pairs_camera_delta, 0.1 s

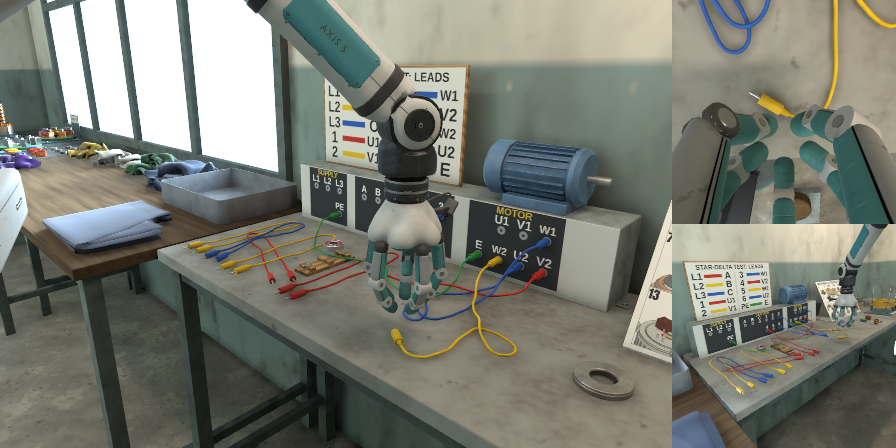R 97 107 717, 1 95 30, -25 30 -92, 28, tips 0 -22 146, 21 -7 147, 13 17 147, -13 18 147, -21 -6 147. Camera 403, -1 -95 -31

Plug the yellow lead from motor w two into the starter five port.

position x=+1 y=-3 z=+5 rotation rx=+0.1 ry=+0.0 rz=+0.0 grip=+1 thumb thumb_x=+0 thumb_y=+0 thumb_z=+0 index index_x=+1 index_y=+0 index_z=+0 middle middle_x=+1 middle_y=+1 middle_z=+0 ring ring_x=+0 ring_y=+1 ring_z=+0 little little_x=+0 little_y=+0 little_z=+0
